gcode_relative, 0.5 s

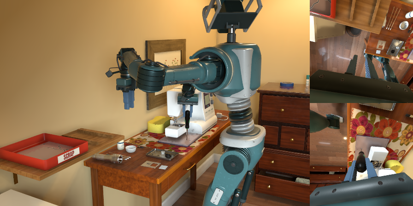R 312 -180 946, 12 -23 -97, 94 35 3, 25. L 359 328 1095, 1 0 -100, 1 -100 0, 24. Base. Camera -365 1397 1382, 48 -85 -21, -87 -49 -2

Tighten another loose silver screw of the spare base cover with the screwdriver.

T1 G91 G1 X-0.5 Y-1.5 Z0.5 A0.2 B14.7 C56.2 S0.3
T2 G91 G1 X0.0 Y0.0 Z0.0 A0.0 B0.0 C0.0 S24.8
